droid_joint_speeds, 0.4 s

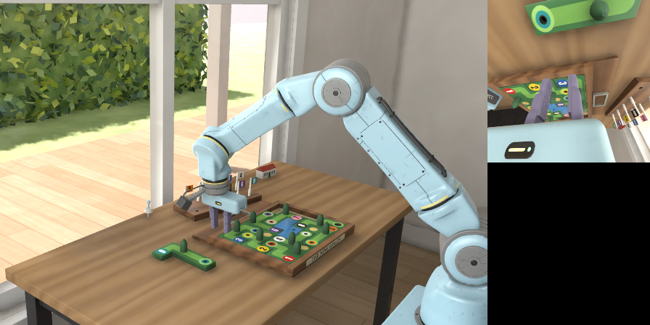R joints -19 39 -7 90 -17 62 87, 603 126 862, 0 -8 -100, 100 2 0, 27. Torso joints 424. Base. Camera -131 1047 1407, 56 -77 -31, -80 -60 5

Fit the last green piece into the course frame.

[-0.04, 0.40, 0.05, -0.73, 0.08, 0.36, 0.04, 0.63, 0.000, 0.000, 0.000, 0.000]
